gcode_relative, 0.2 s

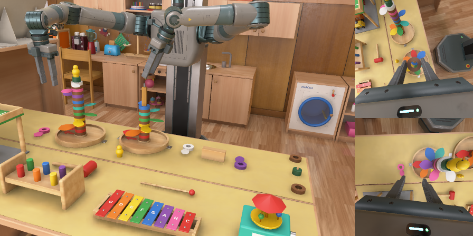R 747 -298 274, -10 1 -99, 7 100 0, 59. L 592 109 334, 1 -42 -91, -100 -2 0, 49. Base. Camera 1710 724 639, -86 -36 -37, -40 91 4

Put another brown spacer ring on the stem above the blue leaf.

T1 G91 G1 X-6.7 Y-31.7 Z-46.4 A0.2 B0.1 C-1.8 S59.4
T2 G91 G1 X1.0 Y-9.5 Z-10.2 A-0.3 B0.1 C-0.3 S38.8
